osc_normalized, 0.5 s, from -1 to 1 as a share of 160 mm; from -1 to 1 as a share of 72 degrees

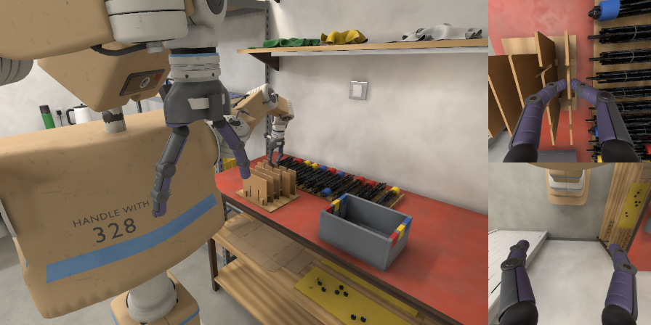R 282 33 1269, 0 0 -100, 0 100 0, 126, tips 0 -74 146, 0 74 147. L -228 750 931, -13 1 -99, 3 100 0, 1, tips 0 8 147, 0 -10 147. Base. Camera 577 -154 1447, -69 61 -39, 67 74 -4

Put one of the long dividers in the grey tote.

[0.000, 0.000, 0.000, 0.000, 0.000, 0.000, -1.00, 0.000, 0.000, 0.000, 0.000, 0.000, 0.000, 0.009, 0.002, 0.213, 0.000, 0.000, 0.000, 1.00, 0.000, -0.110, -0.061, 0.000, 0.165, -0.097, 0.000, 0.000, 0.000]
